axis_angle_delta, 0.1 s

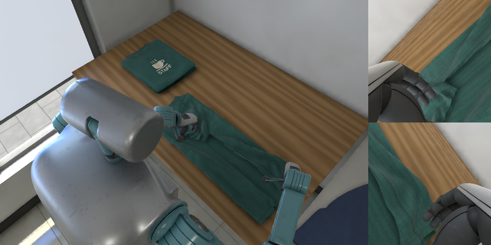R 520 -278 867, -5 -2 -100, 94 34 -5, 41, tips 15 19 124, 22 74 126, 4 75 126. L 411 118 901, -1 0 -100, -100 0 1, 40, tips 15 -19 124, 21 -74 125, 4 -74 125. Base. Camera -30 -389 1888, 38 46 -80, 72 -69 -6

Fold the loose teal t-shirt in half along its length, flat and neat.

right position: 0.0 0.0 0.0; gripper: 4.0; thumb: 0.0 0.0 0.0; index: 0.0 -0.1 0.1
left position: 0.3 -0.5 0.1; rotation: -0.65 -0.76 0.05 0.6; gripper: 4.0; thumb: 0.0 0.0 0.0; index: 0.0 0.0 0.0
base: 0.0 0.0 0.0
